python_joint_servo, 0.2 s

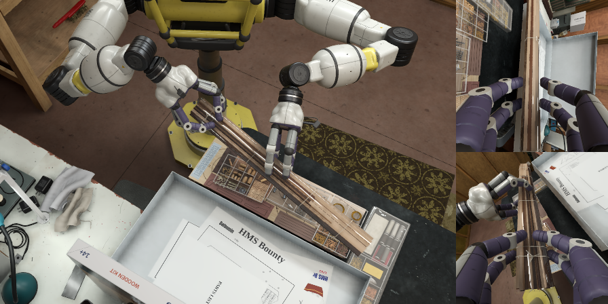R joints 87 21 -50 102 86 -84 135, 678 73 390, 26 67 -70, 63 -66 -41, 11, tips 29 -23 228, 29 14 225, -29 50 234, -29 -50 234. L joints 103 57 -87 122 -133 66 61, 841 310 331, 89 -13 -44, 42 -16 89, 34, tips 29 29 233, 29 -30 234, -29 -30 233, -29 29 233. Torso joints 559. Camera 1586 178 1766, -49 -3 -87, -5 100 0
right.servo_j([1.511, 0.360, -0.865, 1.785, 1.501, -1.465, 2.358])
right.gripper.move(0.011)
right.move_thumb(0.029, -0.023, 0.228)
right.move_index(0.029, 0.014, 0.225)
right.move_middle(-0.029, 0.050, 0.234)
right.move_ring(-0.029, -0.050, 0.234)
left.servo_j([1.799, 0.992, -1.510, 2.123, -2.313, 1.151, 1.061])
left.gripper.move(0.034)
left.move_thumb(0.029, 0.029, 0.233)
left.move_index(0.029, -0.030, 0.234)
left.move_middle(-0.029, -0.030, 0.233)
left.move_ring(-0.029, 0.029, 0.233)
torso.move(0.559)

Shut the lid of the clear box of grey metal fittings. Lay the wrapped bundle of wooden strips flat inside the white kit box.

right.servo_j([1.539, 0.354, -0.848, 1.718, 1.515, -1.477, 2.315])
right.gripper.move(0.023)
right.move_thumb(0.029, -0.029, 0.230)
right.move_index(0.029, 0.022, 0.228)
right.move_middle(-0.029, 0.020, 0.226)
right.move_ring(-0.029, -0.020, 0.227)
left.servo_j([1.814, 0.950, -1.489, 2.054, -2.285, 1.141, 1.024])
left.gripper.move(0.019)
left.move_thumb(0.029, 0.005, 0.224)
left.move_index(0.029, 0.007, 0.218)
left.move_middle(-0.029, 0.006, 0.218)
left.move_ring(-0.029, -0.006, 0.219)
